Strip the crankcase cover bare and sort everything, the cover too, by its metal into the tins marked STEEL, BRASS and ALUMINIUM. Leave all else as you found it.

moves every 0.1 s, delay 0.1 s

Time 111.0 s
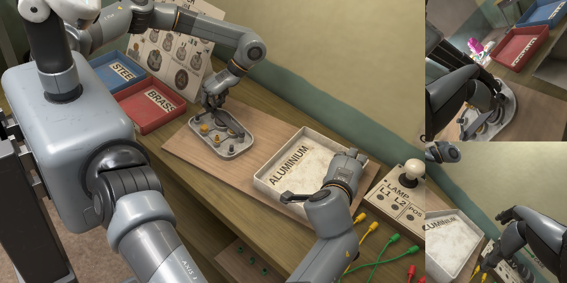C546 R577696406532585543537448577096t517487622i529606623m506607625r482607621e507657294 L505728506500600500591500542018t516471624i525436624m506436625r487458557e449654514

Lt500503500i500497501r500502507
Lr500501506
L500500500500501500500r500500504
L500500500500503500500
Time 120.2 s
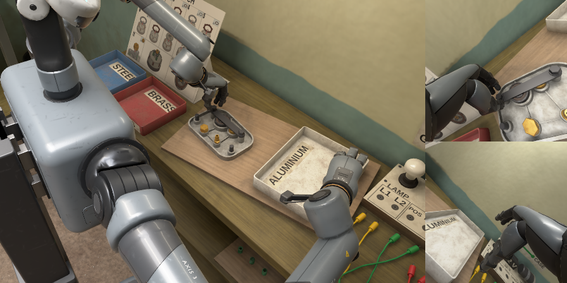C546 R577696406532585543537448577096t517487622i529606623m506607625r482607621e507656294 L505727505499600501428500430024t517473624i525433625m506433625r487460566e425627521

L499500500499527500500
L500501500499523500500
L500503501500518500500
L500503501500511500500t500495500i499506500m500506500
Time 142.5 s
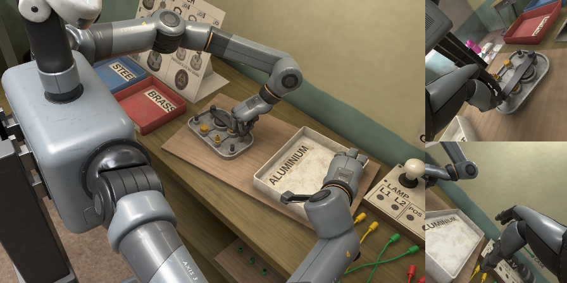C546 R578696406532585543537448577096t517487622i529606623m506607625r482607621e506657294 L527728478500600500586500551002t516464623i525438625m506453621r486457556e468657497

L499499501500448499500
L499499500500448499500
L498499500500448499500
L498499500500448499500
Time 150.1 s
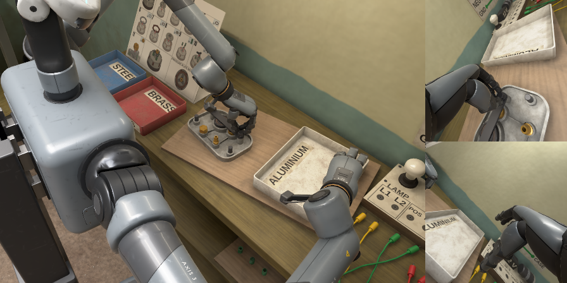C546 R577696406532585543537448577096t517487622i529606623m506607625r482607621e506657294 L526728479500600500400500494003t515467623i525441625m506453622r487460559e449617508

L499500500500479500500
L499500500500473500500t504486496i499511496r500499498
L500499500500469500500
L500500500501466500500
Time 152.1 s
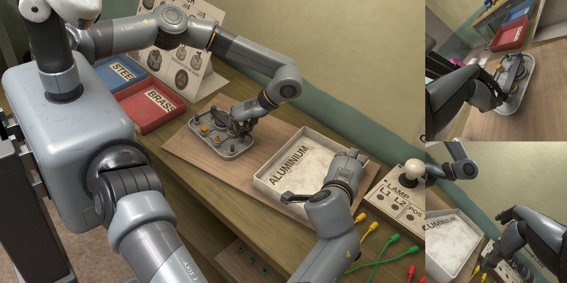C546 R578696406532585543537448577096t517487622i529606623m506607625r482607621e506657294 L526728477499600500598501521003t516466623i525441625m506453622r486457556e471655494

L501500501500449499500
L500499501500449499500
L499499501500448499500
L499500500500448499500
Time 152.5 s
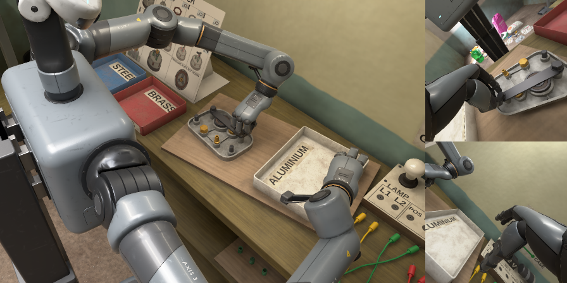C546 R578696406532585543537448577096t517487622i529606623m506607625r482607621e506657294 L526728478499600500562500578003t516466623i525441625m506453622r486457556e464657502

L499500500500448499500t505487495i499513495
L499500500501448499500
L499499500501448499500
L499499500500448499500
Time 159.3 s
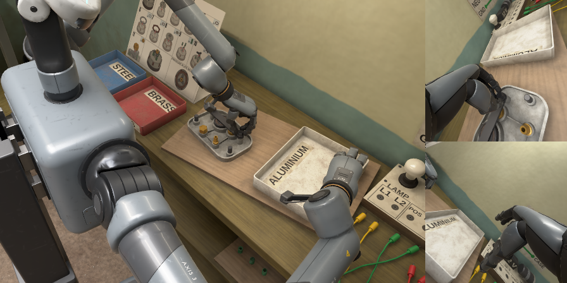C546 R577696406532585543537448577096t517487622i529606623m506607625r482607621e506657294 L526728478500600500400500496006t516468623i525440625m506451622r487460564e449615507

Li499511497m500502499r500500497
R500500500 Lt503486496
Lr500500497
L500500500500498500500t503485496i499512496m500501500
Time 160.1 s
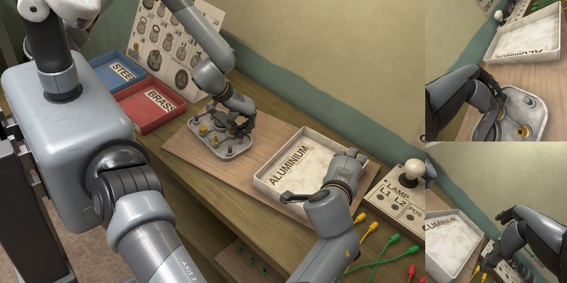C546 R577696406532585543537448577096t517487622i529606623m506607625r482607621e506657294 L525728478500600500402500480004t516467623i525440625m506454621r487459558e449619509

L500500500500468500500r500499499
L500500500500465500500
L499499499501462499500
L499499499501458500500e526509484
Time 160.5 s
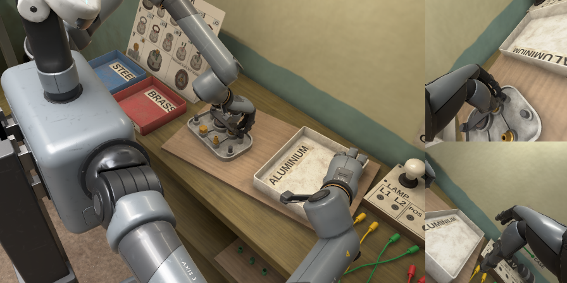C546 R577696406532585543537448577096t517487622i529606623m506607625r482607621e506657294 L525728478500600500424500435004t515467623i525440625m506454621r487458557e456622505

L499499499500454500500
L500499498501451500500
L500499498501450500500
L500499498500449499500
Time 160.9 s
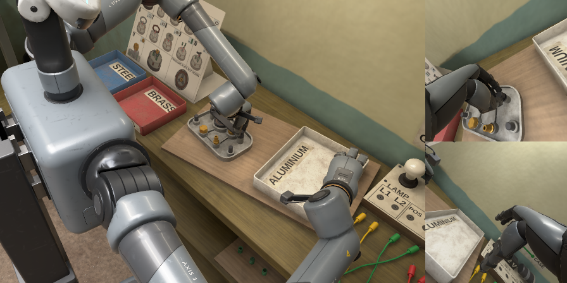C546 R577696405532585542537448577096t517487622i529606623m506607625r482607621e506657294 L524728478500600500485500401004t515467623i525439626m506454621r487458557e467630498

L500499498500448499500t504485496i499514496m500501500r500499499
L500499498500448500500
L501499498500449500500
L501499498500449500500
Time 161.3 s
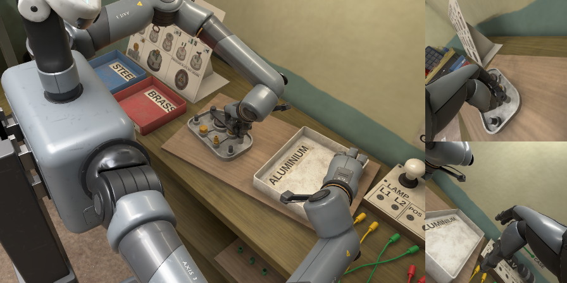C546 R577696406532585542537448577096t517487622i529606623m506607625r482607621e506657294 L524728477500600500552500414003t516466623i525439626m506454621r486457556e472638494

L501499498500449499500i499516495m500501500
L501500498501449499500
L501500498500449500500
L502499499500449499500
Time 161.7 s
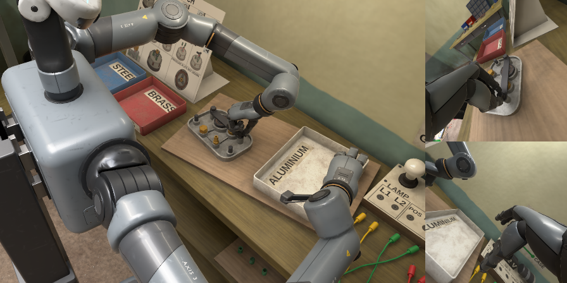C546 R577696406532585542537448577096t517487622i529606623m506607625r482607621e506657294 L525728476500600500599500486003t517466624i525439626m506455621r486457556e473651492

L502500500501449499500
L502500500500448499500
L501500501500448499500e478506525
L501500501500449499500
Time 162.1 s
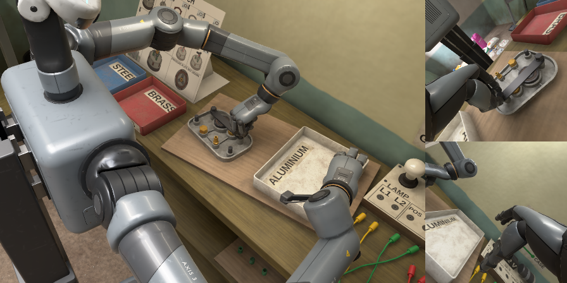C546 R577696406532585543537448577096t517487622i529606623m506607625r482607621e506657294 L526728477500600500579500561003t517466624i525439626m506455621r486457556e466656500

L501500500500449500500
L501500500500448500500
L500500501500448499500
L500500501500448499500
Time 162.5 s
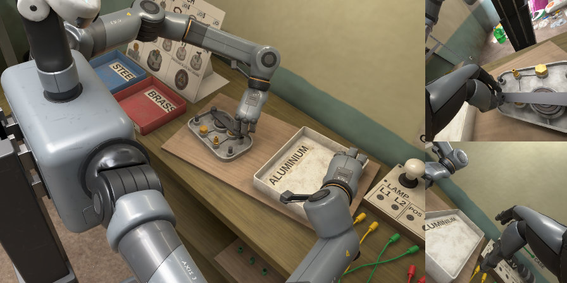C546 R577696406532585543537448577096t517487622i529606623m506607625r482607621e506657294 L526728477500600501513499599003t517467624i525440626m506455621r486457556e450657513

L500500501500448499500
L500500501500449500500
L499501500500451500500
Re500500500 L499501500500453499500e487461505
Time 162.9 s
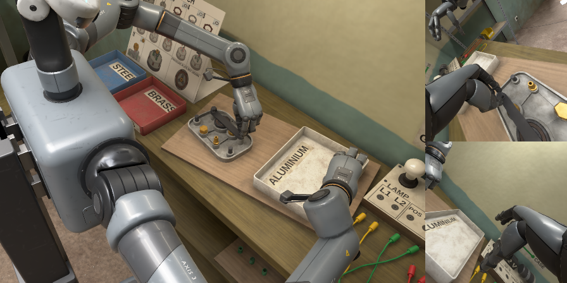C546 R577696406532585543537448577096t517487622i529606623m506607625r482607621e506657294 L526727479499600501439499579003t516467624i525440626m506455621r486457556e435650520

L499501500500461499500
L499502501500469500500t503487496i499512496e513453492
L499502500500479501500t501495499i500505499
L499501501501489501500t500501500i500499500e517468488
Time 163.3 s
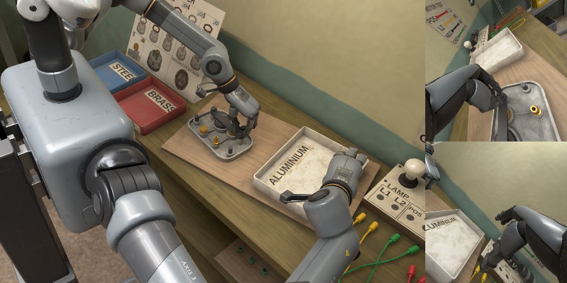C546 R577696406532585543537448577096t517487622i529606623m506607625r482607621e506657294 L526727479501600499407501536003t516467624i525440626m506455621r486457556e437631518

Li500499500m500499500
Lt501502500i500499500m500497500
Lt501502500i500498500
Lt501504500i500496499m500493501r500500501
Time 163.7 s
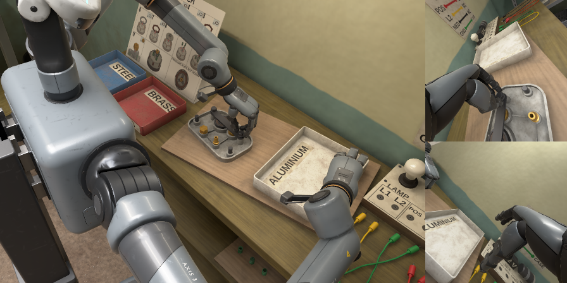C546 R577696405532585543537448577096t517487622i529606623m506607625r482607621e506657294 L526727478500600500405500531007t516469624i525438627m506454621r486457556e440627516

L500501501t500508499i501488499m500480502r500501505
Lt500505500i501493498m500482503r500503506
Lt500501500i500498499r500502507
L500500501i500503499r500501505
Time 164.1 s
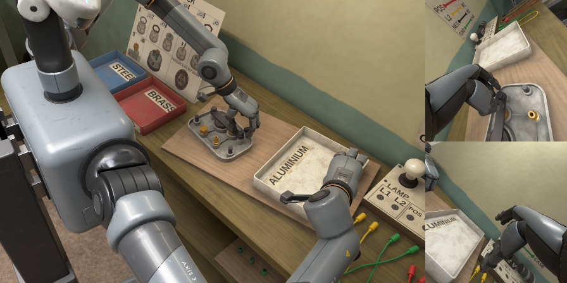C546 R577696406532585543537448577096t517487622i529606623m506607625r482607621e506657294 L526728479500600500405500531026t516475624i526429625m506438623r487458560e440627516

Lt501498500i500503500r500500504
Lm500499500
hold
Lr500500501
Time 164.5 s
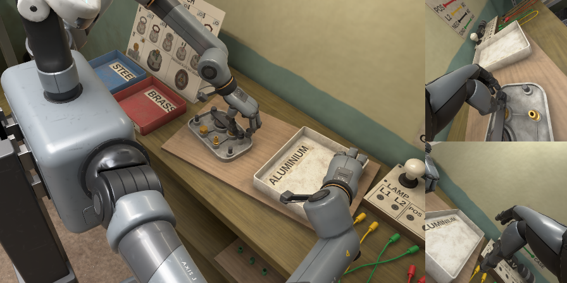C546 R577696406532585543537448577096t517487622i529606623m506607625r482607621e506657294 L526728479500600500405500531024t517474624i525433625m506433624r487459566e440627516

L500499499500504500500
L501498498500515500500
L501497498499525500500
L499497499499534500500
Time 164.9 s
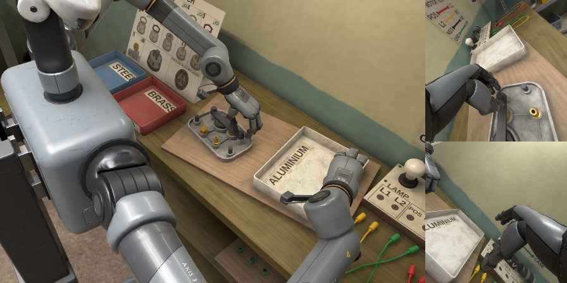C546 R577696405532585543537448577096t517487622i529606623m506607625r482607621e506657294 L526727478499600501413499550024t517474624i525433625m506433624r487459567e435638520

L499498499499541499500
L500499499499545499500
L500500498500549499500
L499500499500552500500
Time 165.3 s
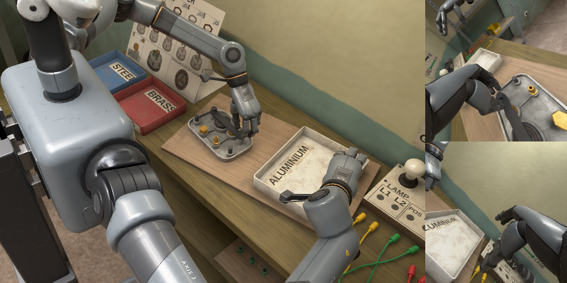C546 R577696406532585542537448577096t517487622i529606623m506607625r482607621e506657294 L526726478500600500454500589024t517474624i525433625m506433624r487459567e437649520

L499500500500553500500
L500499501500553500500
L500500501501553501500
L500500501502553501500
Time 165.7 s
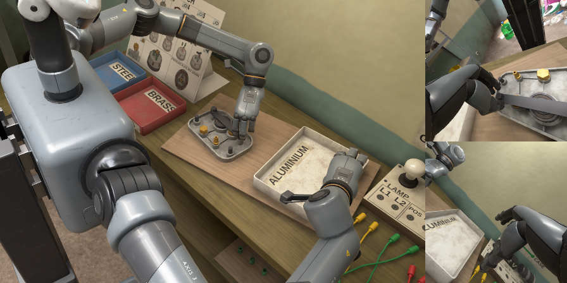C546 R577696406532585542537448577096t517487622i529606623m506607625r482607621e506657294 L525727478501600499541501591024t517474624i525433625m506433624r487459567e458655508

L500500501502553500500
L501500501501553500500
L500500502501553501500
L500499502502553500500
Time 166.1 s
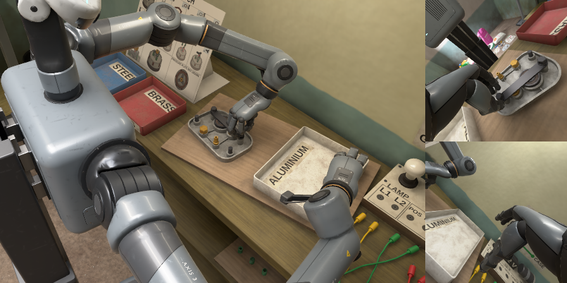C546 R577696405532585542537448577096t517487622i529606623m506607625r482607621e506657294 L525727477500600498594501535024t517474624i525433625m506433624r487459567e471653495

L500499502502553500500
L500500502502553500500e509476489
L501500502501553500500
L500499502501553500500
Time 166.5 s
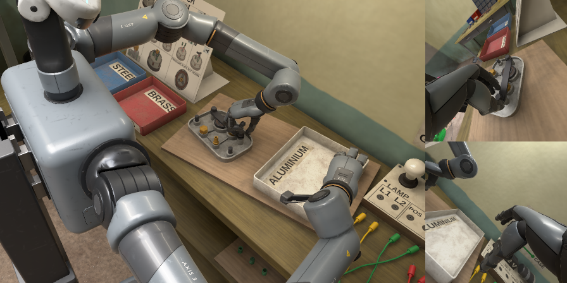C546 R577696406532585543537448577096t517487622i529606623m506607625r482607621e506657294 L525727478500600499594500466024t517474624i525433625m506433624r487459567e474646491

L500499502501552500500
L500500501500552500500
L500500501500552500500
L500499500500552500500
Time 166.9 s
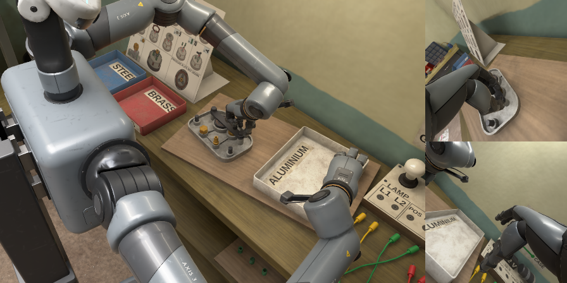C546 R577696406532585543537448577096t517487622i529606623m506607625r482607621e506657294 L526727478500600500531500405024t517474624i525433625m506433624r487459567e471632493

L499499500500552501500
L499500500500551501500
L499500500500549501500
L499500500499546501500e476482515
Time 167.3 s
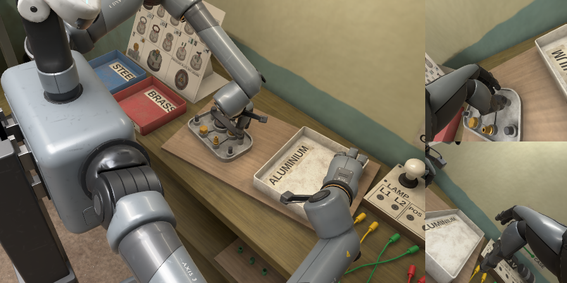C546 R577696405532585543537448577096t517487622i529606623m506607625r482607621e506657294 L526727478500600501454500411024t517474624i525433625m506433624r487459567e462623500

L499500500499543500500
L499500500499539500500
L499501500499535500500
L500501500499532500500
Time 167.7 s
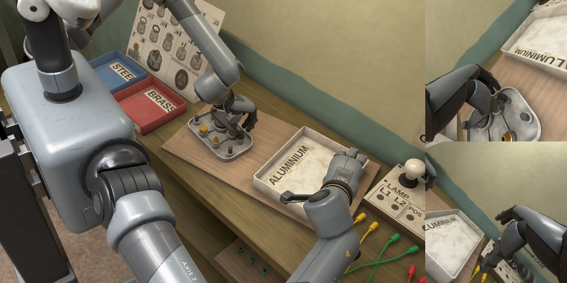C546 R577696406532585543537448577096t517487622i529606623m506607625r482607621e506657294 L525726478500600500415500448024t517474624i525433625m506433624r487459567e455619505

L500500500500530500500
L500500501500525500500
L500503501499519500500
L500503501499513500500t500494500i500505500m500504501
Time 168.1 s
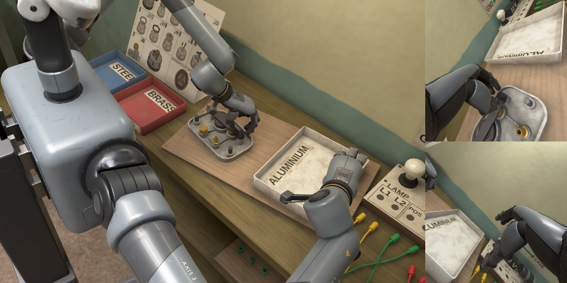C546 R577696406532585543537448577096t517487622i529606623m506607625r482607621e506657294 L525727478500600500401500488024t517474624i525433625m506433624r487459567e449616508

hold
Lt500495500i499505500m500505500
Lt500495500i499505500m500506500
Lt500500499m500506500
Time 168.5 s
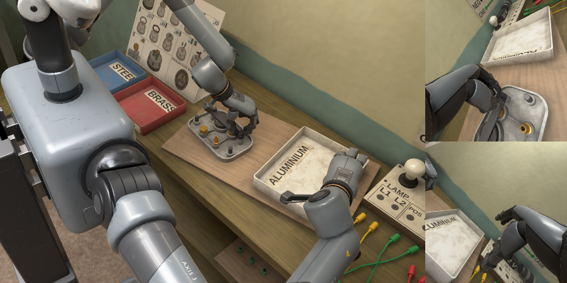C546 R577696406532585543537448577096t517487622i529606623m506607625r482607621e506657294 L525727478501600500400500496014t517468624i525438625m506439625r487459567e449615508

Li500501500m500506500
L500501500i500500499m500506499
Lm500506499
Lt500495499i500506499m500502499r500500499
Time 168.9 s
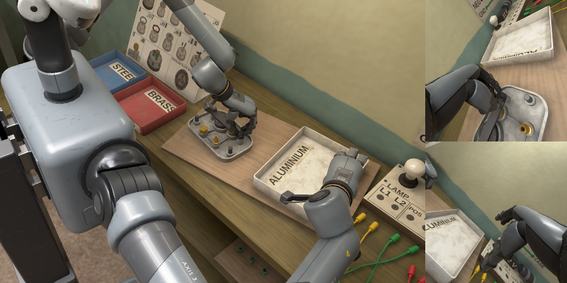C546 R577696406532585543537448577096t517487622i529606623m506607625r482607621e506657294 L526728478500600500400500496011t517469623i525438625m506447624r487459567e449615508

Lt501489497i499509498m500502498r500500497
Lt502484496i499511497m500504497
Lt502486496r500500497
Li499510497r500500497
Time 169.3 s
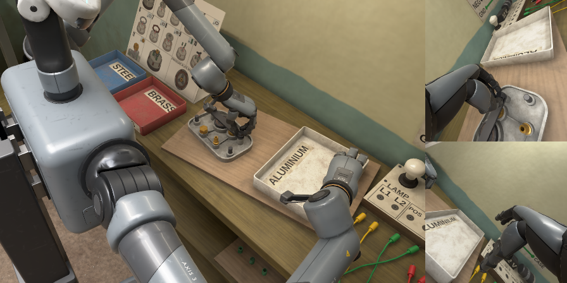C546 R577696406532585543537448577096t517487622i529606623m506607625r482607621e506657294 L525728478500600500400500496005t516466623i525439625m506450622r487459564e449615508

Lt503487496i499511497r500500497
Lr500500497
Lr500500497
hold
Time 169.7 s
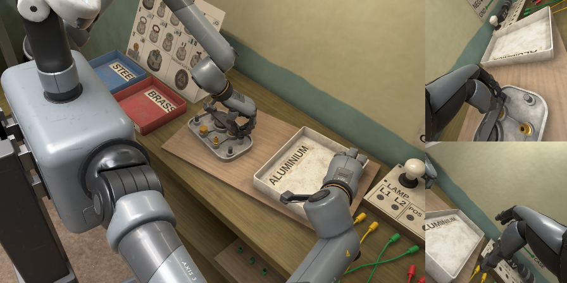C546 R577696406532585543537448577096t517487622i529606623m506607625r482607621e506657294 L525727478501600500400500496005t516466623i525440625m506450622r487459560e449615508

Lr500499498
hold
L499500499
Lr500499499
Lt504485496i499512496
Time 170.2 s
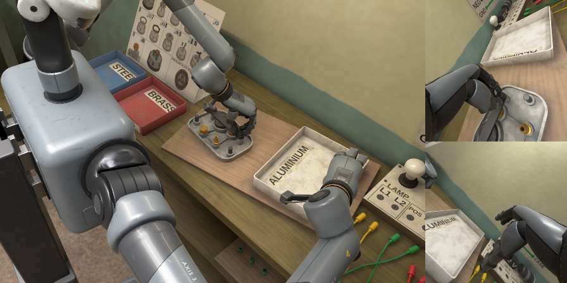C546 R577696406532585543537448577096t517487622i529606623m506607625r482607621e506657294 L525727478501600500400501496005t516466623i525440625m506450622r487458557e449615508

hold
hold
L499501500500494501500
L499500500500487501500
L499500500501479500500
